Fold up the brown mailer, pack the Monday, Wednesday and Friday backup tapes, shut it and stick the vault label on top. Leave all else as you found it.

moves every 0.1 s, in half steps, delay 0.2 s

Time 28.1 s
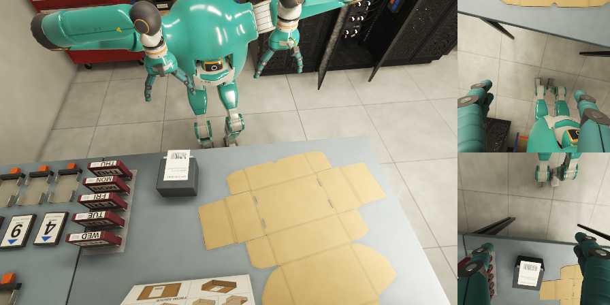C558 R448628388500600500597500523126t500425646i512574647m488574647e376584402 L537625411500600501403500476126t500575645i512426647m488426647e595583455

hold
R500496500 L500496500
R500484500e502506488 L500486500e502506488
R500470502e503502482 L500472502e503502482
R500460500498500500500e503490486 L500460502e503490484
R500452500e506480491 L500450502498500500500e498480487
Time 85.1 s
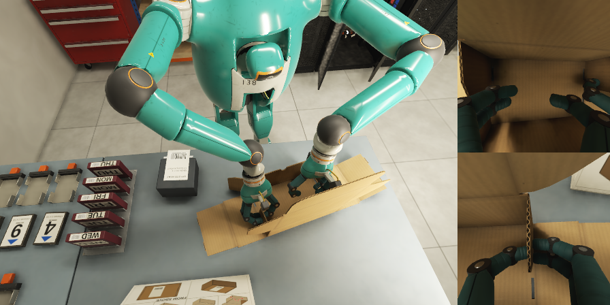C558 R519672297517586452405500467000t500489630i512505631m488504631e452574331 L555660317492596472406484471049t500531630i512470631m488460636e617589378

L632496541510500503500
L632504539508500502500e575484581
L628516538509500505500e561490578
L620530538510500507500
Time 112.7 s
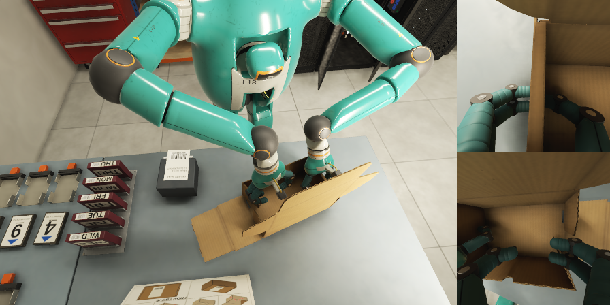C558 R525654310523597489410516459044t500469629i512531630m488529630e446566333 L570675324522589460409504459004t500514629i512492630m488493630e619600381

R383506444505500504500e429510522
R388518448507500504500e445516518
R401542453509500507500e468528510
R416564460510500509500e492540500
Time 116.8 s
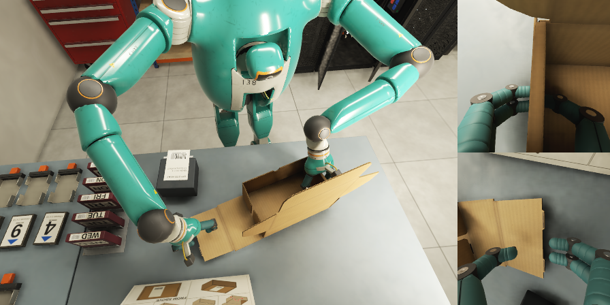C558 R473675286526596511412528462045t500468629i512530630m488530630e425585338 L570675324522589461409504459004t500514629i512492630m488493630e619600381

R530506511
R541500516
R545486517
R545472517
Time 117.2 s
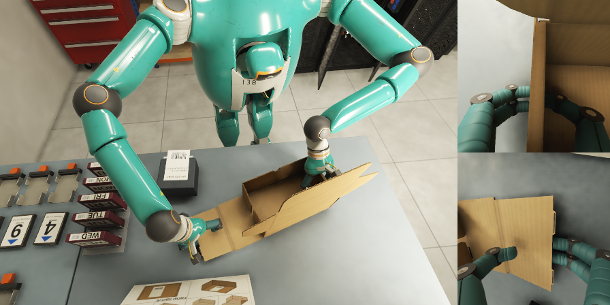C558 R478678288528596511412530463045t500468629i512530630m488530631e426588337 L570675324522589461409504459004t500514629i512492630m488493630e619600381

R545462519e507466496
R545458519498500499500e505462497
R545454517495500496500e498466501
R545452519494500492500e495468505
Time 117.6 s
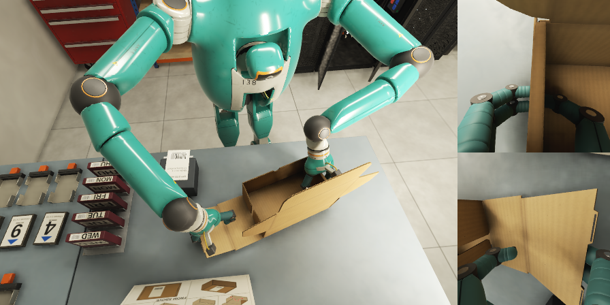C558 R488671292528596510412529463045t500468629i512530630m488530631e428583336 L570675324522589461409504459004t500514629i512492630m488493630e619600381

R548450520496500491500i500499500
R550448520496500491500
R554450523497498489500
R556452524495498488500m500499500
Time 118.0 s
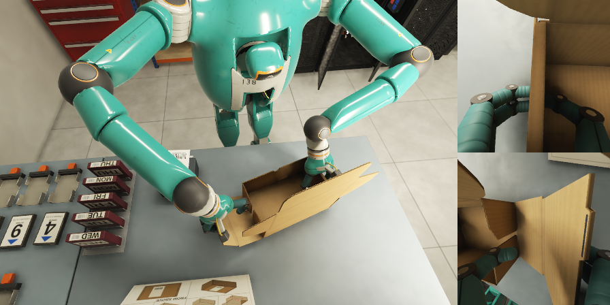C558 R498660296533594506414532461046t500468629i512531631m488531631e427576337 L570675324522589461409504459004t500514629i512492630m488493630e619600382

R563460526494498486500
R570470530492498483500i500498500
R570482530494498486500
R569492528496498486500i500499500m500498500
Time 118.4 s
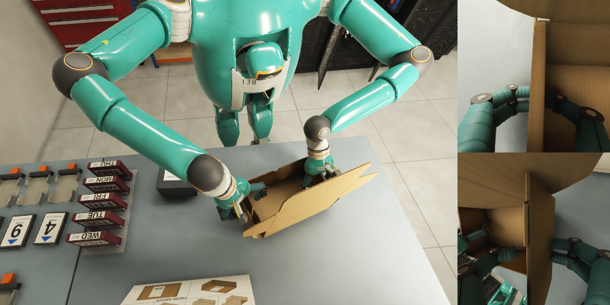C558 R511650302542591502418539459046t500468629i512531631m488531631e427571338 L570675324522589461409504459004t500514629i512492630m488493630e619600382

R565500527497500489500e529498487
R559510525499500489500i500501500m500497499e532500488
R552524521500498492500t500501500m500493500e530514488
R543536516i500497500m500490502e524524488
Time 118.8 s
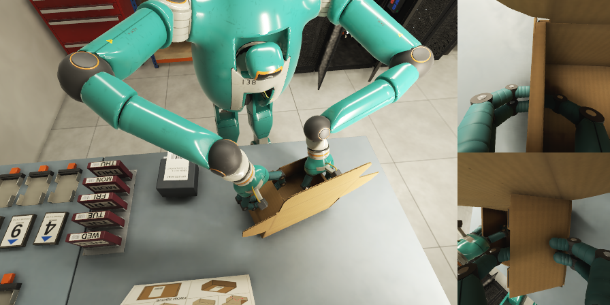C558 R523648308548588499421543457050t500467630i512530631m488538629e431570336 L570675324522589461409504459004t500514629i512492630m488493630e619600381

R504538499t500504499i500496499m500494500e504524495
R478518490t500506499i500494498m500495499e482512505
R457488482503500497500t500499500i500501500m500501501e463500512
R443466475505500497500m500504502
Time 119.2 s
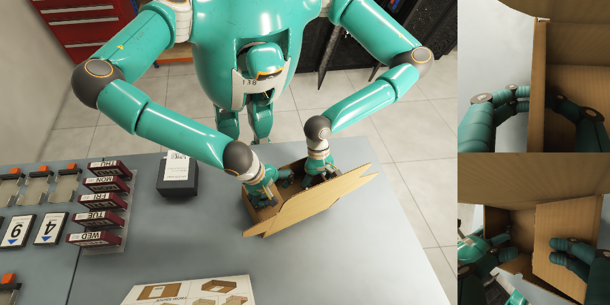C558 R529653310551586500423545456042t500470629i512528630m488528629e436573334 L570675324522589461409504459004t500514629i512492630m488493630e619600381

R422456466507500498500m500505502
R404458456506500500500t500499500m500505502
R389478450508500500500
R382498446510498501500m500502501
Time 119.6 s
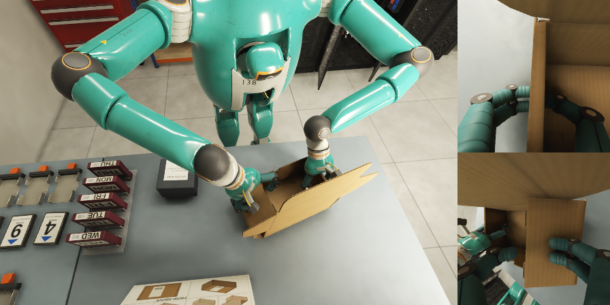C558 R516645304552586502423548457045t500468629i512530630m488530630e427571338 L570675324522589461409504459004t500514629i512492630m488493630e619600381

R384510447510498501500m500499499
R395516452508500502500m500498499
R419516465506500502500e488508507
R443512474504500501500
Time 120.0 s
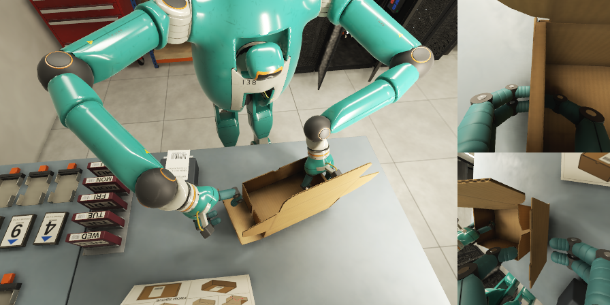C558 R491645294551585508423550460045t500469629i512530630m488532631e415574343 L570675324522589461409504459004t500514629i512492630m488493630e619600381

R471506484
hold
R501502498
hold
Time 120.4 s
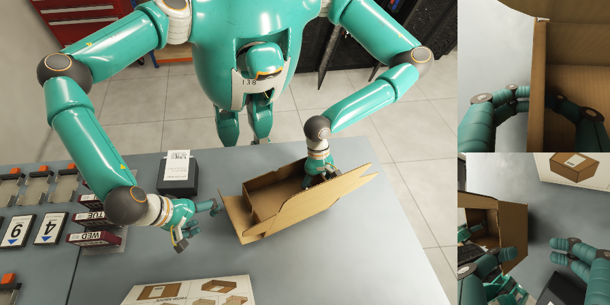C558 R481646289551586510423550461045t500469629i512530630m488531631e413576344 L570675324522589461409504459004t500514629i512492630m488493630e619600381

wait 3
R499504496
hold
R501502498502500501500
hold
hold
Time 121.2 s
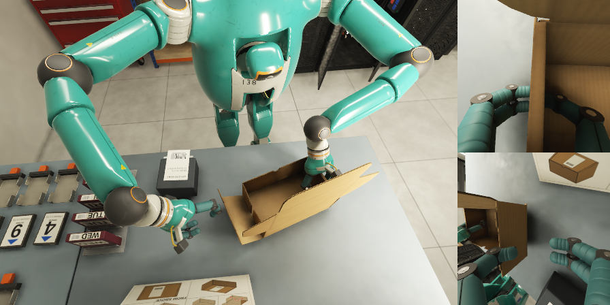C558 R481647289551586510423550461045t500469629i512530630m488531631e414576344 L570675324522589461409504459004t500514629i512492630m488493630e619600381

R503524497
R507548496
R509566498
R513568499
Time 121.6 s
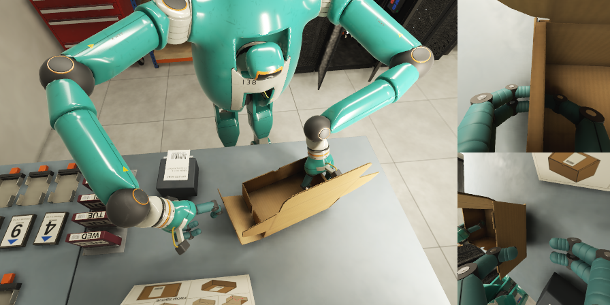C558 R481650289550586510423550461045t500469629i512530630m488531631e414577344 L570675324522589461409504459004t500514629i512492630m488493630e619600381

R523554507499500496500
R534532512498500491500
R545506517499500489500
R553490519499498487500
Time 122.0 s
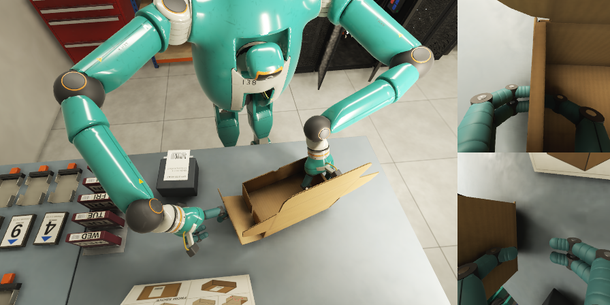C558 R485662290552585510424552461045t500469629i512530630m488531631e417584342 L570675324522589461409504459004t500514629i512492630m488493630e619600381

R561484521498498485500
R564488524499498483500e505504497
R566496525499498483500e509508496
R568502523496498484500t500499501
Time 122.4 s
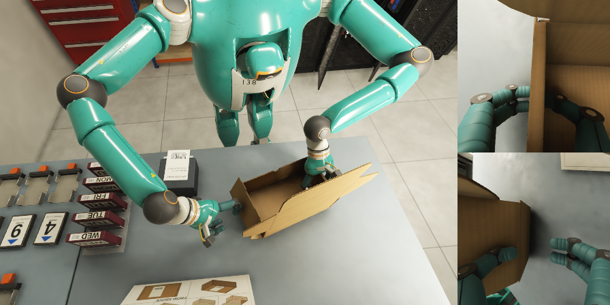C558 R497660295560579510430559460045t500469629i512530630m488531631e417586342 L570675324522589461409504459004t500514629i512492630m488493630e619600381

R566508525494498492500
R558516523489502503500
R548526520482506520500
R536538519478510533500
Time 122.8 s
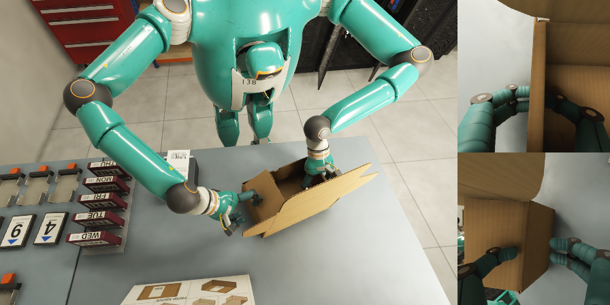C558 R511660300566574508435562456044t500469629i512530630m488531631e420588341 L570675324522589461409504459004t500514629i512492630m488493630e618600381

R521536508476512533500
R507530498476512526500e571426478
R502526494475512522500e573434483
R502526494477512523500t500501500e566460487
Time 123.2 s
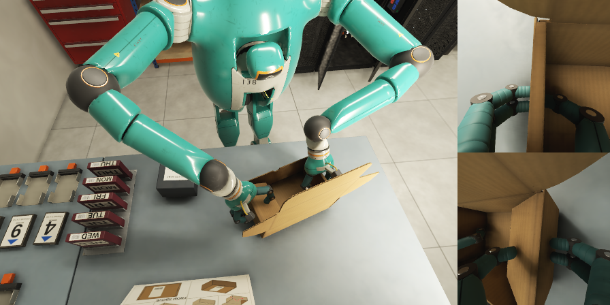C558 R518666303550586491422541453046t500467630i512530630m488531631e431577336 L570675324522589461409504459004t500514629i512492630m488493630e618600381

R504530493479512523500e551496489
R505528491482510518500t500502500e534516491
hold
hold
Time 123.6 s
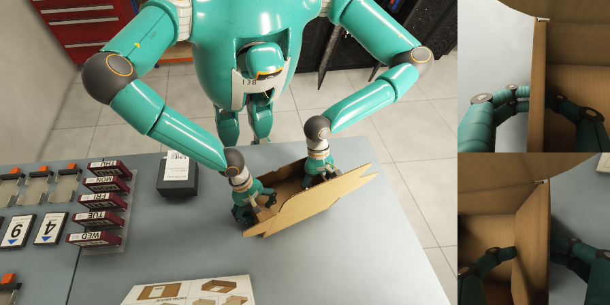C558 R518672302535590473413520454046t500467630i512530630m488531631e444569333 L570675324522589461409504459004t500514629i512492630m488493630e619600381

hold
hold
R493502494494500498500t500498503i500504503m500503503
R488502490489500495500
R490504493
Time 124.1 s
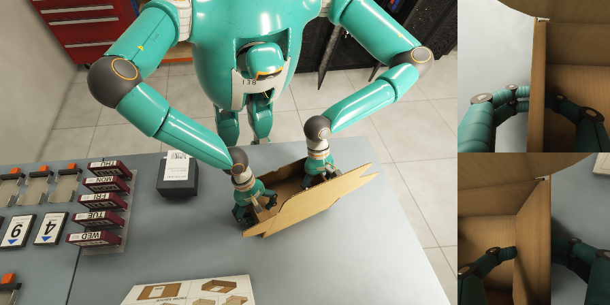C558 R518673301533590470412517455046t500468630i512530630m488531631e446570332 L570675324522589461409504459004t500514629i512492630m488493630e619600381

Rt500499501
hold
Rt500501500
Rt500501499
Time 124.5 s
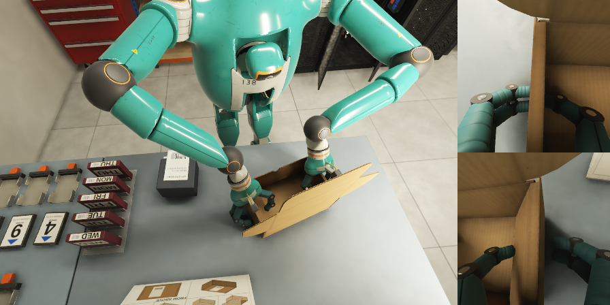C558 R517673300535587466413517454052t500464633i512534633m488534633e442572333 L570675324522589461409504459004t500514629i512492630m488493630e619600381

Rt500502498i500495497m500495497
hold
Rt500501499
Ri500495500m500496500
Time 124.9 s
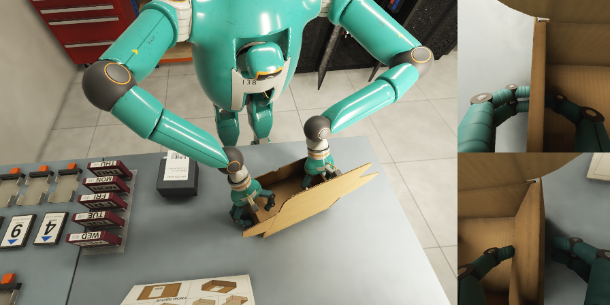C558 R517673300535587466413517454050t500464632i512532632m488532632e442572333 L570675324522589461409504459004t500514629i512492630m488493630e619600381

Ri500495500m500495500
Ri500495500m500495500
Ri500495500m500495500
Ri500495500m500495500
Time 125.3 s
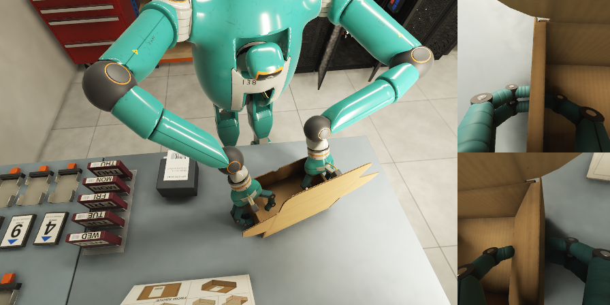C558 R517673300535587466413517454046t500463632i512526631m488526631e442572333 L570675324522589461409504459004t500514629i512492630m488493630e619600381

Ri500495500m500495500
Ri500495500m500495500
Rt500504498i500499499m500499499
Rt500513495i500494497m500494497
